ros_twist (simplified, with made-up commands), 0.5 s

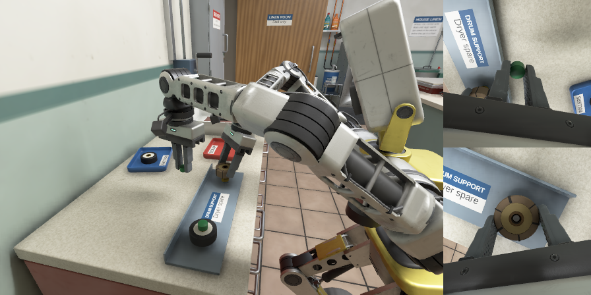R 435 -15 56, 31 20 -93, 54 -84 0, 57. L 534 74 105, 0 0 -100, 92 -39 0, 20. Base. Camera 353 543 389, 15 -89 -43, -99 -17 0

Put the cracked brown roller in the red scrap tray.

right_twist: {linear: {x: 0.000, y: -0.001, z: 0.080}, angular: {x: 0.00, y: 0.00, z: 0.00}}
right_gripper: {position: 0.047}
left_twist: {linear: {x: 0.000, y: 0.000, z: 0.000}, angular: {x: 0.00, y: 0.00, z: 0.00}}
left_gripper: {position: 0.000}
cmd_vel: {linear: {x: 0.000, y: 0.000}, angular: {z: 0.000}}
